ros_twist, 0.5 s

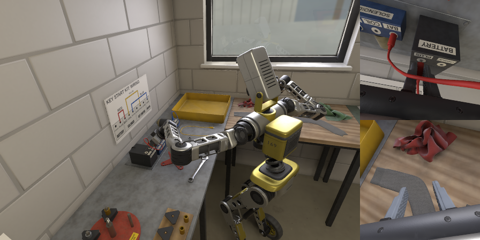R 298 -500 173, 55 -23 -80, -40 -92 0, 50. L 477 469 121, 59 37 -72, -53 85 0, 13. Base. Camera -449 895 839, 71 -51 -49, -61 -79 -8

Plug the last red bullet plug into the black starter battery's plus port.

right_twist: {linear: {x: 0.000, y: 0.000, z: 0.000}, angular: {x: 0.00, y: 0.00, z: 0.00}}
right_gripper: {position: 0.050}
left_twist: {linear: {x: 0.000, y: 0.001, z: -0.017}, angular: {x: 0.00, y: 0.00, z: 0.00}}
left_gripper: {position: 0.000}
cmd_vel: {linear: {x: 0.000, y: 0.000}, angular: {z: 0.000}}
